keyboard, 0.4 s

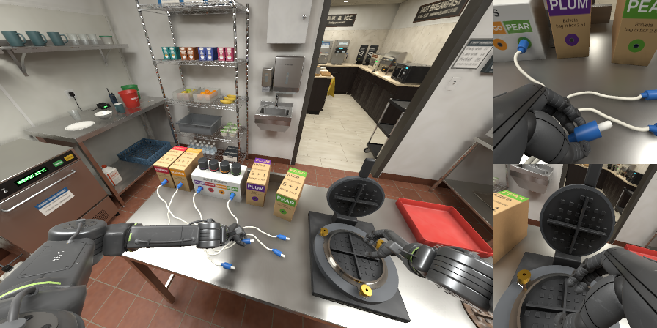R 353 478 232, -32 92 22, 56 0 83, 32, tips 13 17 104, 19 62 106, 5 62 105, -8 34 55, -17 33 50. L -11 617 323, 54 82 -17, 6 -24 -97, 14, tips 12 -27 104, 20 -54 105, 5 -52 104, -8 -34 48, -18 -33 44. Base. Camera 681, 0 60 80, 100 0 0

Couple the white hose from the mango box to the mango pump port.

L> a33 w35 k8 q14 l3 x14 little 0 -1 -1
